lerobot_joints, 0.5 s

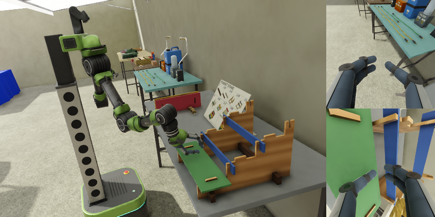R joints 68 30 85 9 -107 -56, 411 -759 133, 77 -15 -62, 62 -7 78, 17, tips 0 -17 146, 12 16 147, -12 16 146. L joints 82 6 137 59 -99 79, 282 646 273, 44 69 -57, 85 -53 0, 19, tips 0 18 146, 12 -18 146, -12 -17 147. Torso joints 518. Base. Camera -17 -1588 692, 30 89 -35, 93 -36 -12
{"right_j1.pos": 68.4, "right_j2.pos": 30.3, "right_j3.pos": 85.2, "right_j4.pos": 9.3, "right_j5.pos": -107.1, "right_j6.pos": -55.8, "right_grip.pos": 13, "right_thumb_x.pos": 0.0, "right_thumb_y.pos": -17.4, "right_thumb_z.pos": 145.8, "right_index_x.pos": 11.5, "right_index_y.pos": 16.1, "right_index_z.pos": 146.7, "right_middle_x.pos": -11.5, "right_middle_y.pos": 16.4, "right_middle_z.pos": 146.5, "left_j1.pos": 82.0, "left_j2.pos": 5.6, "left_j3.pos": 137.1, "left_j4.pos": 58.8, "left_j5.pos": -99.3, "left_j6.pos": 79.0, "left_grip.pos": 15, "left_thumb_x.pos": 0.0, "left_thumb_y.pos": 18.1, "left_thumb_z.pos": 145.6, "left_index_x.pos": 11.5, "left_index_y.pos": -17.6, "left_index_z.pos": 146.2, "left_middle_x.pos": -11.5, "left_middle_y.pos": -17.5, "left_middle_z.pos": 146.9, "t1.pos": 518.0, "forward.pos": 0.0, "left.pos": 0.0, "turn_left.pos": 0.0}

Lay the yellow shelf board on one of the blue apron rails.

{"right_j1.pos": 59.6, "right_j2.pos": 12.3, "right_j3.pos": 112.2, "right_j4.pos": 16.3, "right_j5.pos": -106.5, "right_j6.pos": -35.3, "right_grip.pos": 13, "right_thumb_x.pos": 0.0, "right_thumb_y.pos": -17.6, "right_thumb_z.pos": 145.8, "right_index_x.pos": 11.5, "right_index_y.pos": 16.3, "right_index_z.pos": 146.6, "right_middle_x.pos": -11.5, "right_middle_y.pos": 16.6, "right_middle_z.pos": 146.5, "left_j1.pos": 82.0, "left_j2.pos": 5.6, "left_j3.pos": 137.1, "left_j4.pos": 58.8, "left_j5.pos": -99.2, "left_j6.pos": 79.0, "left_grip.pos": 15, "left_thumb_x.pos": 0.0, "left_thumb_y.pos": 18.1, "left_thumb_z.pos": 145.7, "left_index_x.pos": 11.5, "left_index_y.pos": -17.7, "left_index_z.pos": 146.2, "left_middle_x.pos": -11.5, "left_middle_y.pos": -17.4, "left_middle_z.pos": 147.0, "t1.pos": 518.1, "forward.pos": -0.2, "left.pos": -0.2, "turn_left.pos": 0.0}
